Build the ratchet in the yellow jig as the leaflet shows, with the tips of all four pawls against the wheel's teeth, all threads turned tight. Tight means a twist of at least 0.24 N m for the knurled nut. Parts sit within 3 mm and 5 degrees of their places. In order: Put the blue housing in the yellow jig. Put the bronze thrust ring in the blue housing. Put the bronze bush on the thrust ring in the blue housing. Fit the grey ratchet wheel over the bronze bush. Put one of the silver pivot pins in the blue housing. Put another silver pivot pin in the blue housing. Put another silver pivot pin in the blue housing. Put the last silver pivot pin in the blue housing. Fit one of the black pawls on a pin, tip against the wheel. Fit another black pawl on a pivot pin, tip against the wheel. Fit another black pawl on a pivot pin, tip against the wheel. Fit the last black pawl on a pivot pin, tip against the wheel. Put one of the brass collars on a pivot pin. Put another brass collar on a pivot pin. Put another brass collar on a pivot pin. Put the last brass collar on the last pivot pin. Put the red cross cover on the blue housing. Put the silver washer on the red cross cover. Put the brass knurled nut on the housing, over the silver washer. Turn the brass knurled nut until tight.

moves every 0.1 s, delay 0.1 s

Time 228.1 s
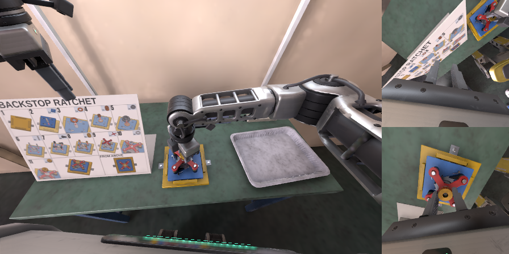C551 R497607303500600500555500416033e569542302 L432545310500600500564500423030e382508261 E504550

hold
hold
R501501500500498500500
R501502500500492500500
R500502500500483500500
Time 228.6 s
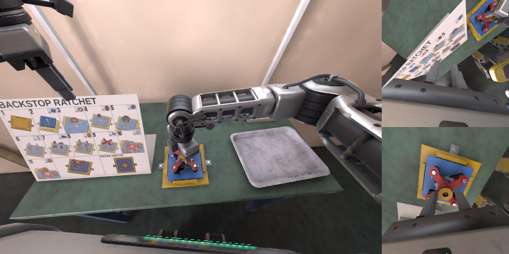C551 R497606303500600500556500417042e568542302 L432545310500600500564500423030e382508261 E504550

R500501500500468500500
R500501500500455500500
R500500500500450500500
R500500500500448500500
R500500500500448500500
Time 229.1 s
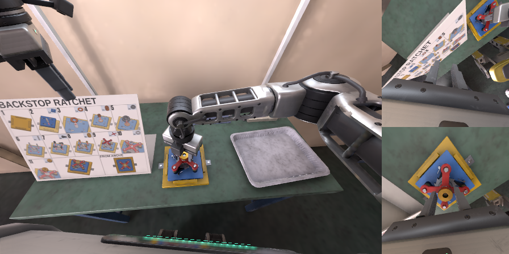C551 R497607303500600499594500467042e568540302 L432545310500600500564500423030e382508261 E504550

R500500500500448500500e498491501
R500500500500448500500
R500500500500448500500
R500500500500448500500
R500500500500448500500
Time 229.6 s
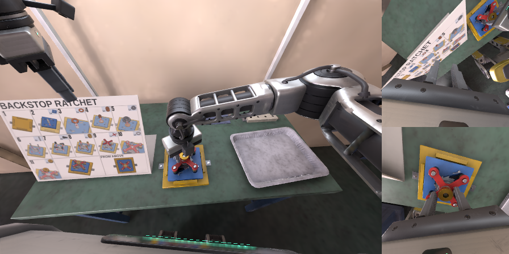C551 R497608303501600500580500560042e567537303 L432546310500600500564501423030e382508261 E504550

R500500500500448500500
R500500500500448500500
R500500500500448500500
R500500500500448500500
R500500500499448500500
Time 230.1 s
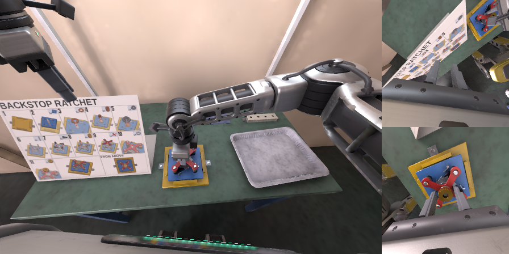C551 R497608303501600501494499600042e566535303 L432546310500600500564500423030e382508261 E504550

R500500500499448500500
R500500500500448500500
R500499500500448500500
R500499500500448500500
R500500500500448500500
